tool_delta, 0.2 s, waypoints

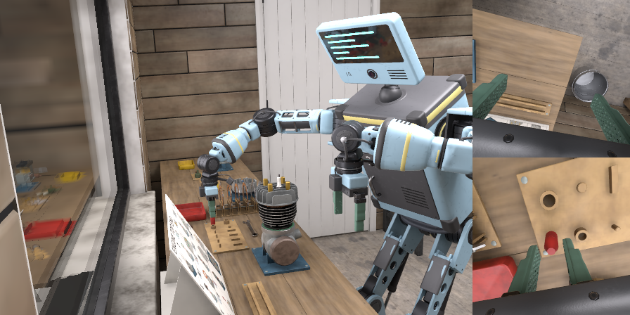R -133 614 1669, 0 100 1, 18 1 -98, 31. L 259 408 1026, -1 100 1, 19 1 -98, 110. Base. Camera 672, -1 23 97, 100 6 0

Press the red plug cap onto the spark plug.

R500500518500500500500 L501500499 B500500500
